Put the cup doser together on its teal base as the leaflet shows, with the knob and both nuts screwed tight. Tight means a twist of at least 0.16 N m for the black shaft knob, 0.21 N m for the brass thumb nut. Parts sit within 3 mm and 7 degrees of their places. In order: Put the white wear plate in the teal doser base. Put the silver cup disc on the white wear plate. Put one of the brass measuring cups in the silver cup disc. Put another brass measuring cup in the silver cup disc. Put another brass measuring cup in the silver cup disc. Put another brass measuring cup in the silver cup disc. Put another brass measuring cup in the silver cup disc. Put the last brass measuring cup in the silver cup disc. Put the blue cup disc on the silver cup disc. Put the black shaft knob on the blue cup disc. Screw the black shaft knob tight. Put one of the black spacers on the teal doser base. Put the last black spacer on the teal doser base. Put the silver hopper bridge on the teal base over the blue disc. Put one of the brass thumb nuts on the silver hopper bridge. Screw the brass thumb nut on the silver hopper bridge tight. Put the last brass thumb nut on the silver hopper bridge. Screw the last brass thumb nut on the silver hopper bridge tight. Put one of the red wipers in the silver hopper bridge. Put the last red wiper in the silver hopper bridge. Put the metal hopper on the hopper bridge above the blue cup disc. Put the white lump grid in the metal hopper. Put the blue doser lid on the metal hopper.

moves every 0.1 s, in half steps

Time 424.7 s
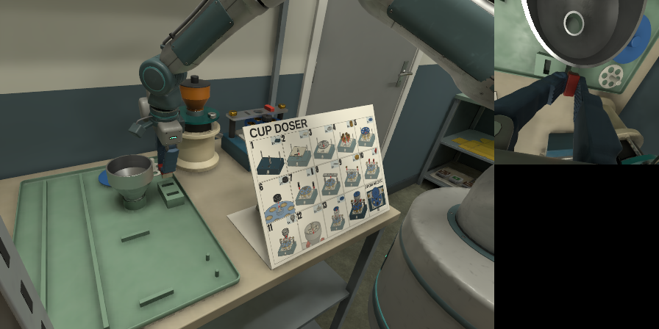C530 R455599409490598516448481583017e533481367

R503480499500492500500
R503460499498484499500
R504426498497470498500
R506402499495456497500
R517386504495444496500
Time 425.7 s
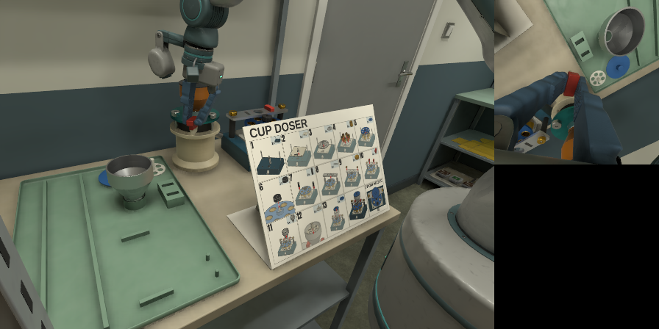C530 R474569416484599501403484519017e554458370

R606498565498438502500
R599498576498440504500
R589496587498442506500
R579496596499442506500
R564498605500450506500
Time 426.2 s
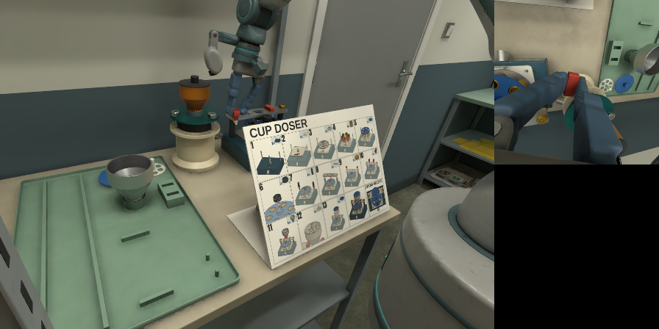C530 R498568437481598490408479467017e567457383

R552498613502460507500
R537498619502472505500
R522496620501484503500
R512498618
R504500610503498499500
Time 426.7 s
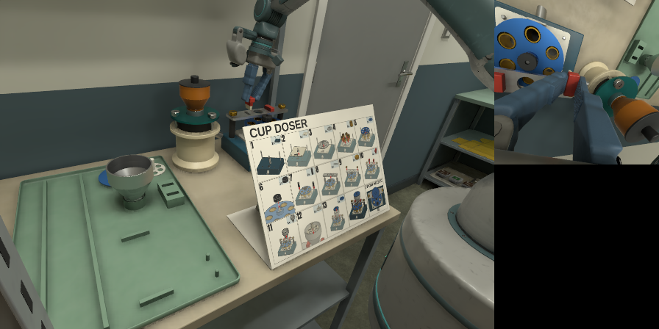C530 R507568468481597485419476447017e569473402

R502518580
R499534545
R499534516
R501522503
R502510497
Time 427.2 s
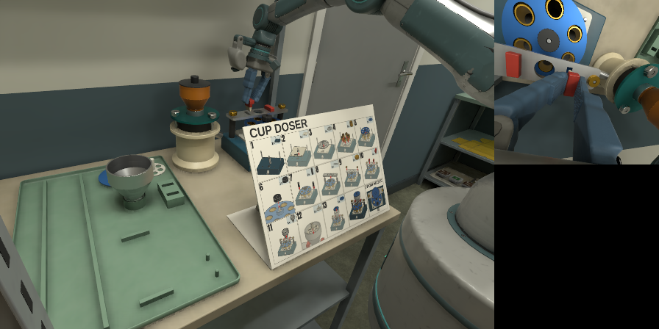C530 R507575480481597486419476446017e567487410

hold
R499498497
hold
hold
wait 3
R501498496
